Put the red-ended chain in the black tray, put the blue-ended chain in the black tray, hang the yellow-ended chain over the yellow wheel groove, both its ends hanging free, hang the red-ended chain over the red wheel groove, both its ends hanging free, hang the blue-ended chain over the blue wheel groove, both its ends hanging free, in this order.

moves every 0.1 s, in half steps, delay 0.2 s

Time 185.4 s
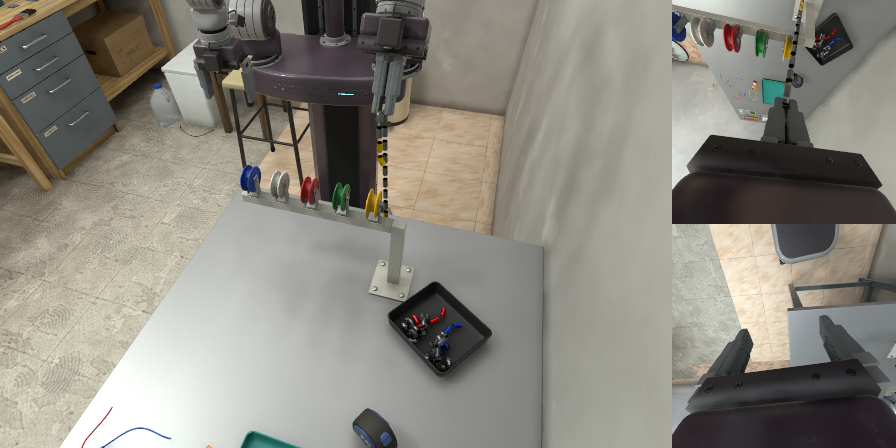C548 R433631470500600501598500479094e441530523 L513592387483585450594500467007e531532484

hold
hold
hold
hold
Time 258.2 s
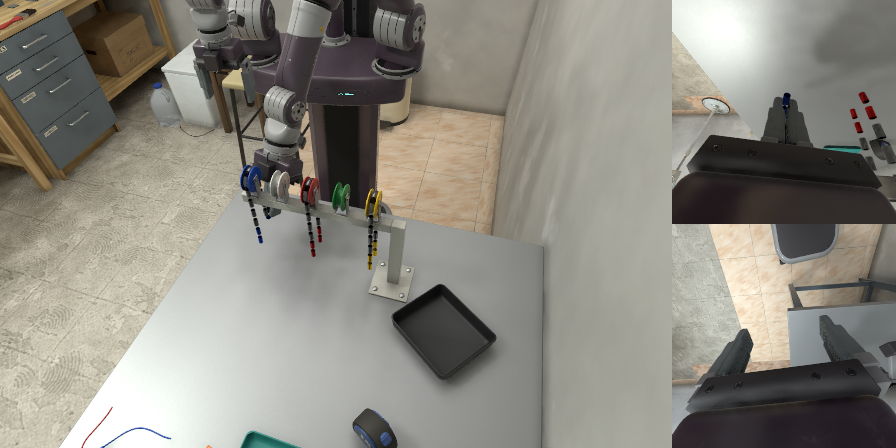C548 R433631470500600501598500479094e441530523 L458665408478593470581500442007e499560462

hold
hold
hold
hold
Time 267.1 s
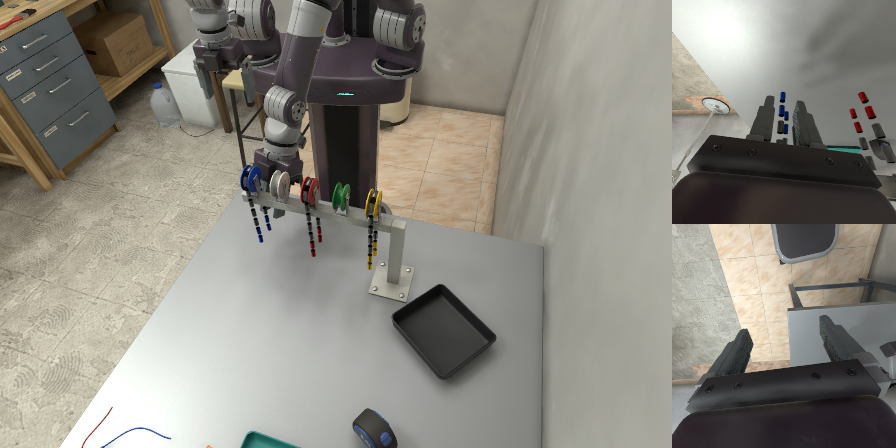C548 R433631470500600501598500479094e441530523 L458664408478593470581500442028e499560462

L502498508
L506494518
Re500502504 L512482532e508468520
L516466544500500500504
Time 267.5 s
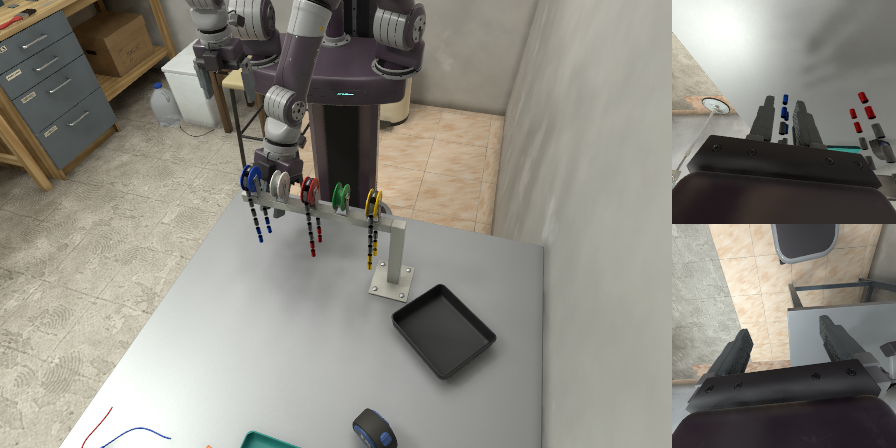C548 R433631470500600501598500479094e441530523 L458664409478593470581500442028e499558464

L518448552
L519436558500500500503
L520436556
L516440548
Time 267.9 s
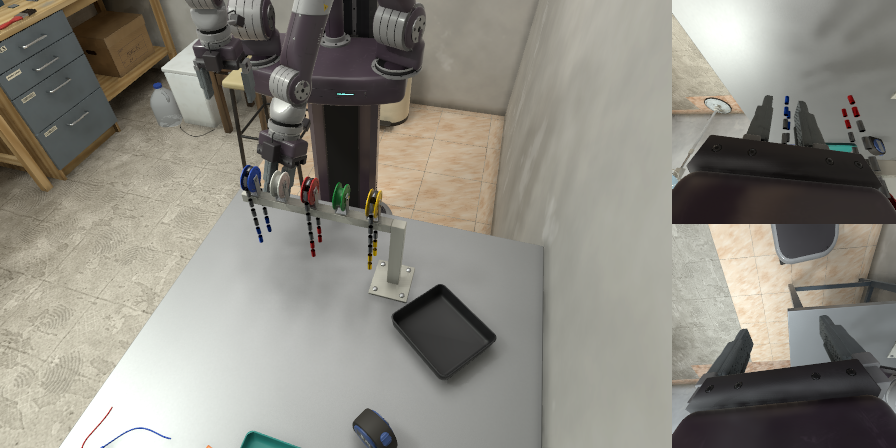C548 R433631470500600501598500479094e441530523 L462655418478592469581500442035e505548473

L512456534
L508474520
L504488510
hold
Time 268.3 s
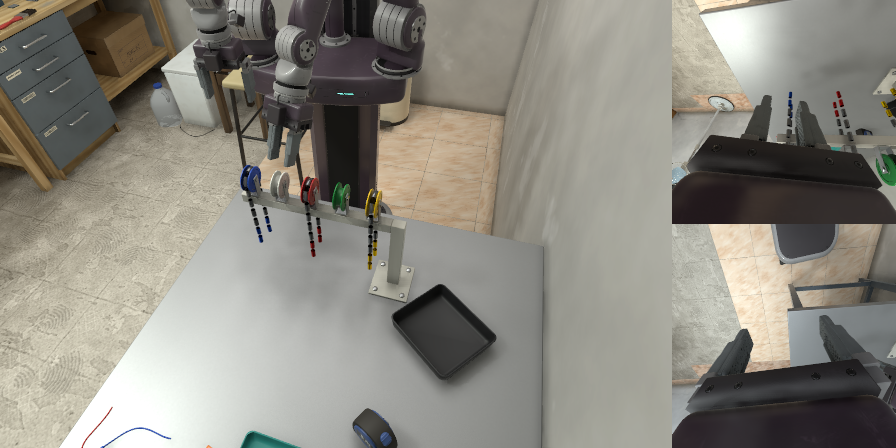C548 R433631471500600501598500479094e441530523 L465643427478592469581500442035e511541482

hold
hold
hold
hold
L500502500
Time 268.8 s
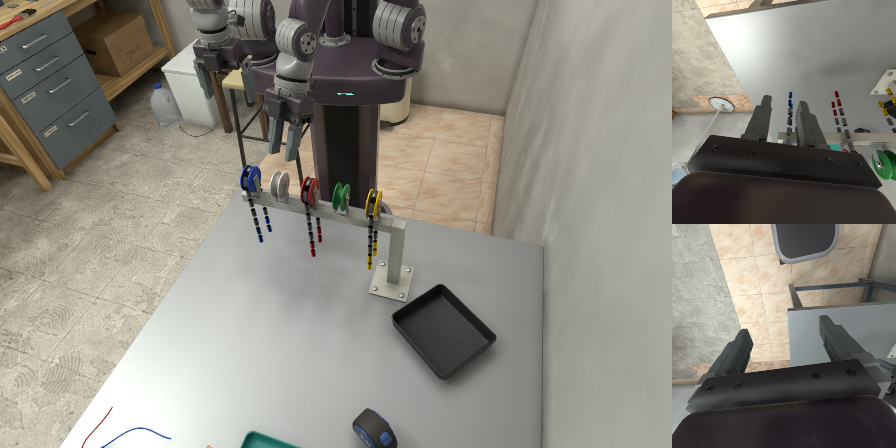C548 R433631470500600501598500479094e441530523 L465642428478593469581500442035e511540483

L498502500
hold
hold
hold
hold
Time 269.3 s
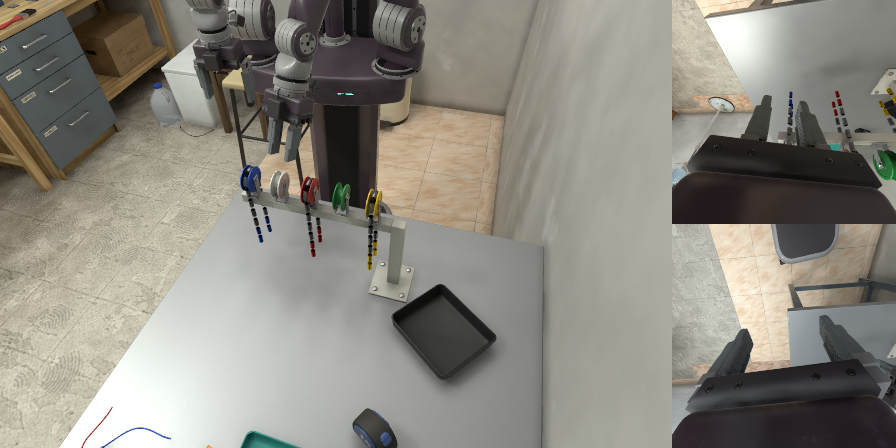C548 R433631470500600501598500479094e441530523 L464642428478593469581500442035e511541482

hold
hold
hold
hold
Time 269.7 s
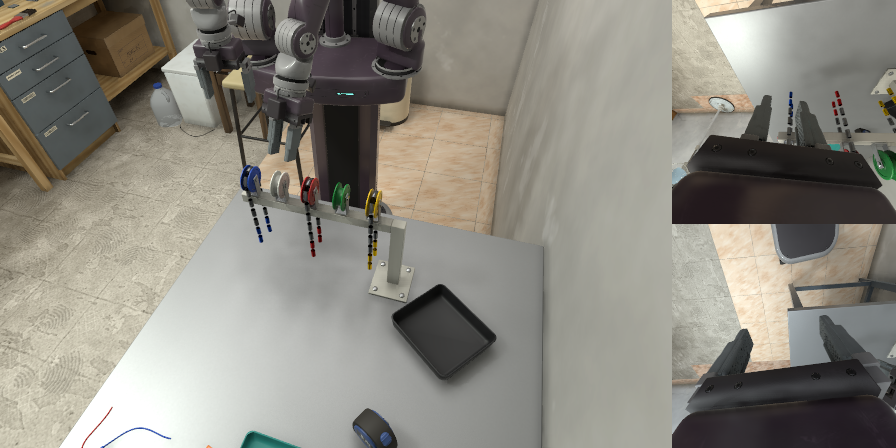C548 R433631470500600501598500479094e441530523 L464642428478593469581500442035e511541482

hold
hold
hold
hold
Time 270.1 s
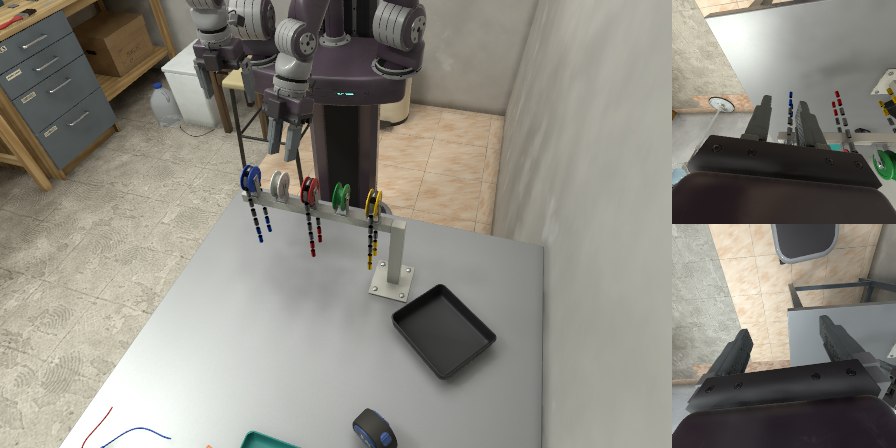C548 R433631470500600501598500479094e441530523 L464642428478593469581500442035e511541482

done
